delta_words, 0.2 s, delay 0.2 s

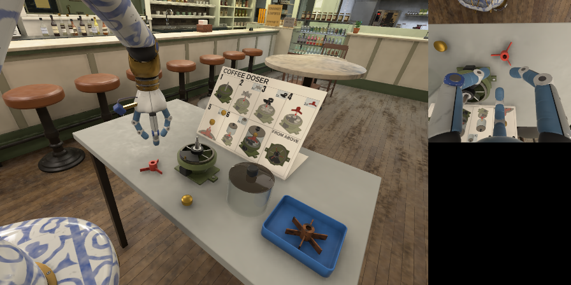R -165 331 551, 1 100 0, -34 0 94, 42, tips 0 -29 146, 25 15 146, -25 15 146. Base. Camera 1280, 2 53 85, 100 -4 0

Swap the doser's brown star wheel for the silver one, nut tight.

R left 19 down 51 near 1 ccw 1 open 1t500500500i501501500m499500500 B500500500
